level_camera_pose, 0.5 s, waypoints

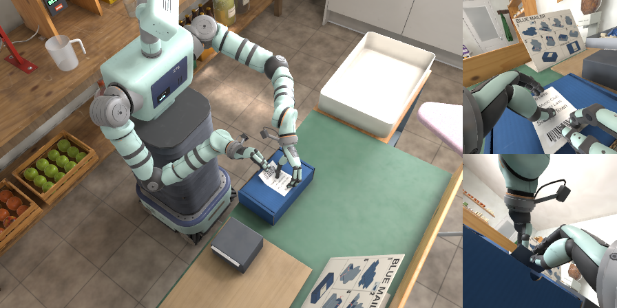R 52 1074 697, 72 42 -56, 25 -90 -36, 0, tips 12 30 104, 18 40 105, 4 43 104. L 106 1086 653, -36 82 -45, -66 12 74, 40, tips 15 -13 104, 18 -65 105, 5 -66 105. Base. Camera 1175, -5 82 57, 100 6 0
R513769424572542444525410464000t500500500i500500500m500500500 L526771413464582455434512574040t500500500i500500500m500500500 B500500500

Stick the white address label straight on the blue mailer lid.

R513768424571542444524410463022t501490500i500516501m500511500 L526774413464582457434510575039t492500500i500499500m497502502
